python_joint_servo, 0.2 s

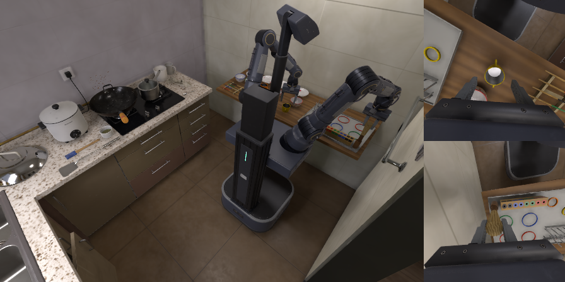R joints 28 0 0 108 -20 62 -16, 330 -415 927, 2 -1 -100, 7 100 -1, 32. L joints -25 29 -3 116 -25 46 64, 378 88 832, 0 1 -100, -37 93 0, 76. Torso joints 421. Base. Camera -914 -439 1782, 49 50 -72, 69 -73 -3
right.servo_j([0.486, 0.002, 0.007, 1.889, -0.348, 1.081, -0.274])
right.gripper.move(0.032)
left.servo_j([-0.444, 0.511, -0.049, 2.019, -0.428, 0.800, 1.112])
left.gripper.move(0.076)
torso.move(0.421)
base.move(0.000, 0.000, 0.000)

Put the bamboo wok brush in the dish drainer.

right.servo_j([0.488, 0.006, 0.005, 1.892, -0.347, 1.074, -0.276])
right.gripper.move(0.025)
